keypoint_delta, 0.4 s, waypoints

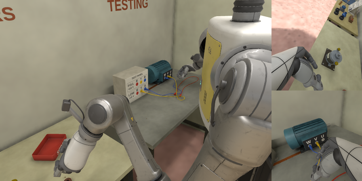R 305 563 1331, -66 73 -18, -15 11 98, 9, tips 17 32 122, 18 69 123, 7 47 80, -11 43 71. L -245 424 421, -63 57 53, 16 -58 80, 9, tips 17 -33 122, 18 -69 123, 7 -47 80, -11 -44 71. Base. Camera 649, -2 45 90, 100 4 0

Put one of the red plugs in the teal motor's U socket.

R490499485546505448517503447t500500500i500500500m500500500r500500500 L500500500500497504499503496t500500500i499500500m500500500r500500500 B500500500
